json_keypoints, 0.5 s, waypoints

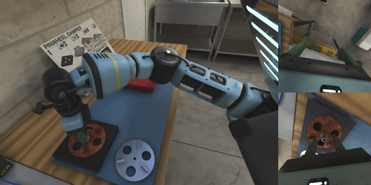R 650 -193 83, 0 0 -100, 42 -91 0, 50. L 422 192 166, 0 0 -100, 0 100 0, 110. Base. Camera 414 64 510, 10 -74 -67, -99 -10 -4
{"right": {"points": [650.3, -193.6, 202.7, 635.5, -161.6, 82.8, 664.5, -225.0, 82.6]}, "left": {"points": [421.7, 192.2, 286.4, 421.7, 257.2, 166.4, 421.7, 127.2, 166.4]}, "base": [0.0, 0.0, 0.000]}

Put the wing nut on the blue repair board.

{"right": {"points": [650.3, -193.2, 202.9, 645.7, -183.9, 82.9, 654.1, -202.1, 82.8]}, "left": {"points": [421.5, 192.3, 286.5, 421.5, 257.2, 166.5, 421.6, 127.2, 166.5]}, "base": [-0.1, 0.0, 0.000]}
